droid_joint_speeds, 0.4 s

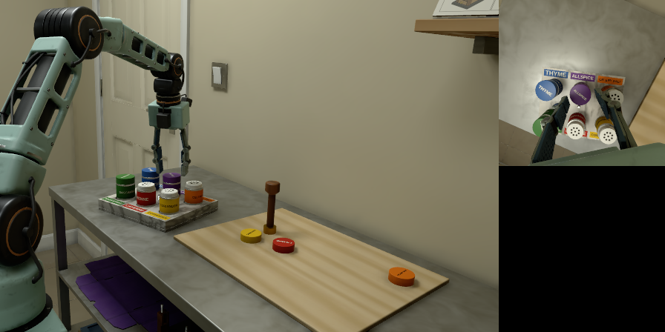R joints -39 32 -9 74 6 66 -9, 531 342 120, 11 10 -99, 64 -77 0, 61. Torso joints 236. Base. Camera -78 -723 450, 62 74 -25, 77 -63 5

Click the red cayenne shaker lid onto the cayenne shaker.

[0.16, -0.32, -0.08, 0.43, 0.00, -0.10, -0.02, 0.56, 0.000, 0.000, 0.000, 0.000]
